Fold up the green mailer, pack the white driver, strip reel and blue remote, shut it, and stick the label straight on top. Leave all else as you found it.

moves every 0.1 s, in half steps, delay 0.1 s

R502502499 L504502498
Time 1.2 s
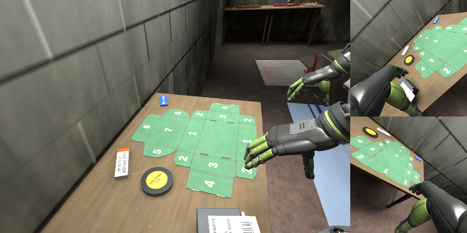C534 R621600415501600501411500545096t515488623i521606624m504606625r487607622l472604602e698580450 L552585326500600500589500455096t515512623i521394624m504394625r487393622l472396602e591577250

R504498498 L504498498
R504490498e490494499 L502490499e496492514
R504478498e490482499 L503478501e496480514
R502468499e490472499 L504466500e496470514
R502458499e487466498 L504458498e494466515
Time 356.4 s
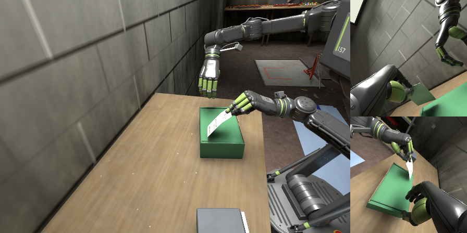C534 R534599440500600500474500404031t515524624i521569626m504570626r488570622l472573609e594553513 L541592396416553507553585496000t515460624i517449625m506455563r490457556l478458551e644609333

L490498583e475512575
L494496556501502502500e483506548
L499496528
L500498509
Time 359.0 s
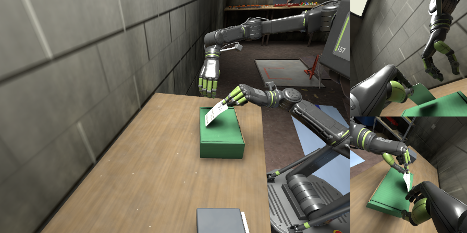C534 R534599440500600500474500404024t515528623i521566625m504568625r488567622l473569609e594553514 L542595411415553508553584511000t515460624i517449625m506455563r490457556l478458551e641613351

R491506466t500499501i500501501m500500501 L517524498
R482514434t501511497i500494499m500497500 L521524497
R479520420t499490503i500504502m500501501 L520524496
R479522420 L518526495
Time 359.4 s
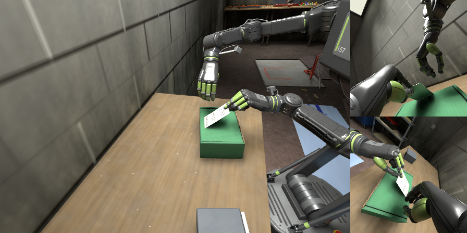C534 R532601433500600500474500404012t516537622i521562624m504565625r488566622l473568609e590554507 L545600411416553509553584511000t515460624i517449625m506455563r490457556l478458551e645614349

R486524424 L517528498
R494528430i500502500 L515528499
R502530449e489510456 L513528500
R506530465e494510469 L510526501
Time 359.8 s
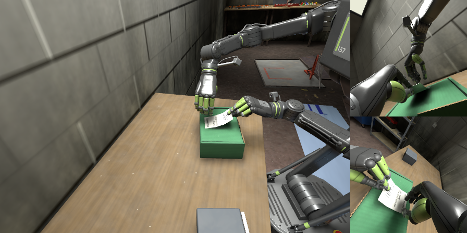C534 R528607417501600500474500403022t515529624i521565626m504566625r488566622l473568609e585557492 L548607410416553509553584511000t515460624i517449625m506455563r490457556l478458551e649614348

R506526481e499512482 L505516502
R505526493
R502522499 L503500501
R503518501
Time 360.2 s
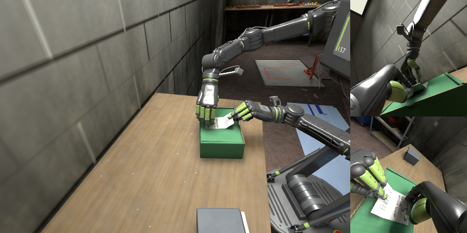C534 R529614411500600500474500404022t515528624i521566625m504566625r488566622l473568609e585559488 L549611410415553509553584511000t515460624i517449625m506455563r490457556l478458551e650614348

R503516501
R504516503500498500500t499500500 Lt503490496
R504516503
hold
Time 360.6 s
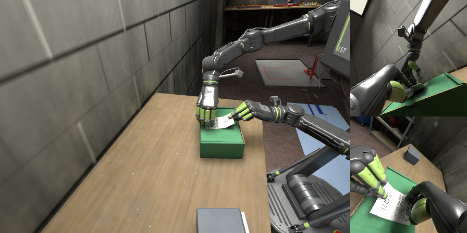C534 R529615411500600500474500403023t516527624i521566625m504565625r488566622l473568609e585560487 L549611410415553509553584511000t515460624i517449625m506455563r490457556l478458551e650614348

hold
Rt499503500i500499500
Rt500507499i500497499m500499500
Rt500511497i500495498m500498499 L501498502
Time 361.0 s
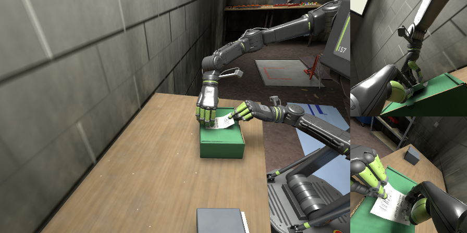C534 R529615411500600500474500403023t516527624i521565625m504565625r488566622l473568609e585560487 L549611410415553509553584511000t515460623i517450625m506455563r490457556l478458551e650614348

Ri500495499
Rt500509498i500498500m500498500
Rr500495500l500495500 L500498500
Rt500502500i500502501m500500501r500494500l500494500
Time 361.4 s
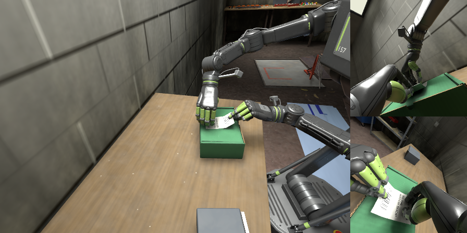C534 R529616412500600500474500403015t516532623i521560624m504564624r488566622l473568609e585560487 L549611410415553509553584511000t515460623i517449625m506455563r490457556l478458551e650614348

Lt503493498i502509497
Rt500501500 L500496500t501497499i501503499
Rt500500501i500503501m500502501 L500494500t500501500i500499500
Rt500499501 L500492500t500503500i499497500
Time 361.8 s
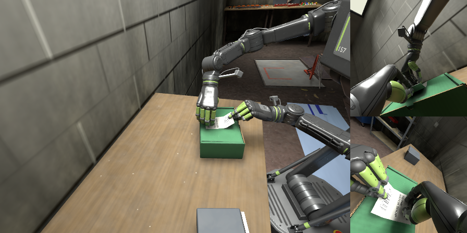C534 R529615411500600500474500403015t516532623i521561624m504563624r488561622l473563609e585560487 L549611410415553509553584511000t515460624i517449625m506455563r490457556l478458551e650614348

Rt499498501i500504501 L502492499t500505500i499494500
L504494498t501512500i498483499m500501505r500502504l501502503
Rt499497501 L508494498t501513500i498481499m500502507r500501504l500501503
L515494499t501512500i499488499m500501508r500502507l500501504
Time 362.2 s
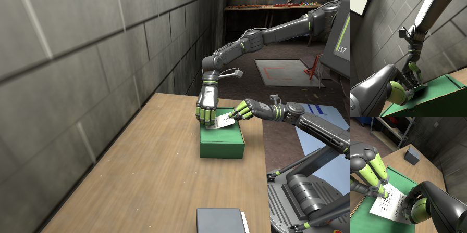C534 R529615411500600500474500403016t516531623i521562625m504563624r488560622l473562609e585560487 L549609410416553509553584511001t515467624i516446626m506455564r490457556l478458552e650614348

L525494500t500508500i499496500m500500505r500500504l500501502
L531492499m500500504r500500504l501502504
Rt497499500 L536492499i500502500r500500502l501501504
Rr500499500l500499500 L536488499m500500502r500500502
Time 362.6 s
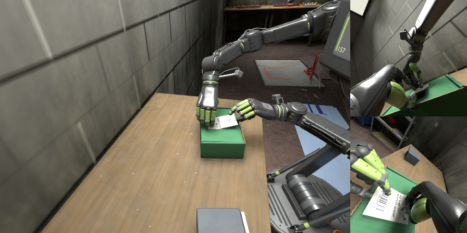C534 R529615411500600500474500403019t519530624i521564625m504564625r488560622l473562609e585560487 L552609410415552509553584511017t516477624i515434625m506457572r490459563l478460556e652614347

Rr500501500l500501500 L533486498t499501499
Ri500501500r500499500l500499500 L524486498t500499499r500501501l500500501
Ri500502501r500506500l500506500 L516492500r500501501
Rt497496501i500502500m499502500l500506500 L509496500t500497500
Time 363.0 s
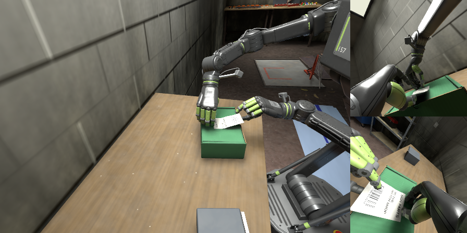C534 R529615411500600499474499403018t517532623i521564625m504564625r488560622l472562609e585560487 L557606409415552509553584511018t515479624i515435625m506457574r490459565l479461559e656614346

Rt498496501i500503500m499502501 Lr500500501
Rt497495501 Lt500497501
Rt497494502i500503501m500502501
Lt500498500
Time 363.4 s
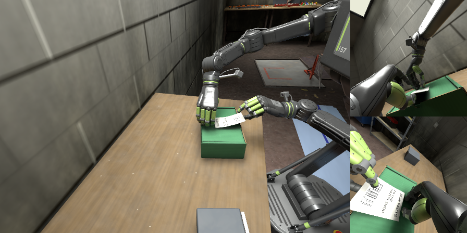C534 R529615411500600499474499403019t516531623i521565625m504565624r488566622l472568609e585560487 L559606409415553509553584511015t515476624i515435625m506457574r490460566l478461559e656615346

Rt497493502m500503502
Rt497492502i501502501 Lt499498500
Rt496491502
hold
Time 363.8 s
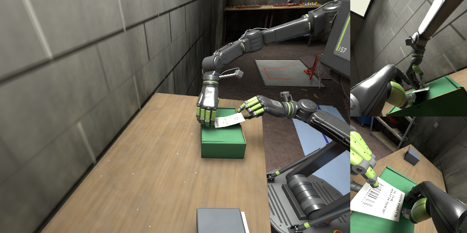C534 R529615411500600499474499403020t516531624i521566625m504565625r488566622l472568609e585560487 L558606409415553509553584511013t515474624i515435625m506457574r490460566l478461559e656615346

Rt496490501m500503501
Ri500501500 L498500501
Rt495490501m500503501 L494500501t500501500
Rt495490501 L491500500
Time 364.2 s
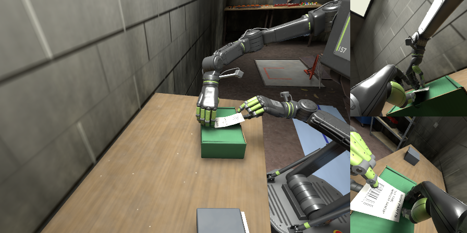C534 R529615411500600499474499403021t516530624i522566626m504565625r488566622l472568609e585560487 L558606409415553509553584511012t515473624i515435625m506457574r490460566l478461559e656615346

L489502501
Rt496491501i499500500m500503501 L489502501
L491502500
L494500501t501501500
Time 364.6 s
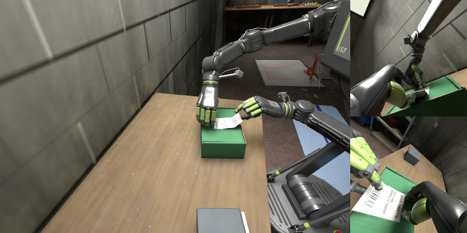C534 R529615411500600499474499403025t515527624i521567626m504566625r488566622l472568609e585560487 L556607409415553509553584511013t514474624i515435625m506457574r490460566l478461559e655615346

hold
Rt497495501
hold
Rt498498501i500499500
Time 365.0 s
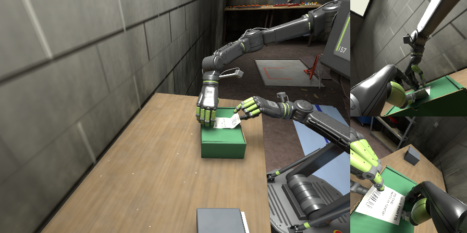C534 R529615411500600500474500403028t514524625i521567626m504566625r488566622l472568609e585560487 L555607410415553509553584511014t515475624i515435625m506457574r490460566l478461559e654615347

Rt498499501 L498500501
Rt499500501 L496504500t500499500
L496506500
Rt499501500 L496508500
